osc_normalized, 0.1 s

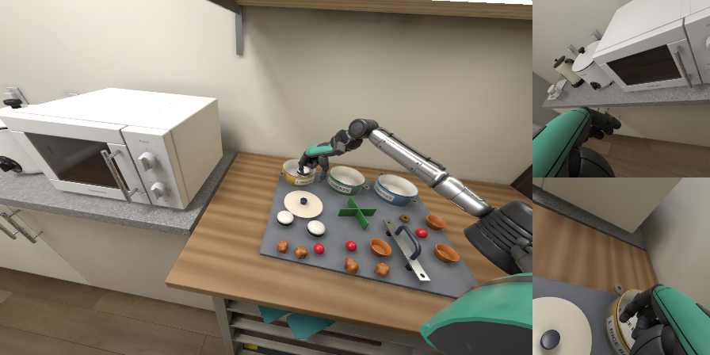R 575 -388 93, 2 -1 -100, 87 49 1, 35, tips 15 12 125, 15 81 125, 6 44 74, -9 40 66, -22 39 59. L 418 331 313, 0 0 -100, -98 -17 0, 96, tips 15 12 123, 21 -106 124, 4 -106 125, -13 -107 122, -28 -104 102. Base. Camera 150 -34 460, 74 -32 -59, -36 -93 5

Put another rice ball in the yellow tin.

[-0.162, 0.074, -0.006, 0.005, 0.011, 0.062, 0.27, 0.000, 0.000, 0.000, 0.000, 0.000, 0.000, 0.000, 0.000, 0.000, 0.000, 0.000, 0.000, 0.000, 0.000, 0.000, 0.000, 0.000, 0.000, 0.000, 0.000, 0.000, -1.00, 0.000, 0.000, 0.000, 0.000, 0.000, 0.000, 0.000, 0.000, 0.000, 0.000, 0.000, 0.000, 0.000, 0.000, 0.000, 0.000, 0.000, 0.000]
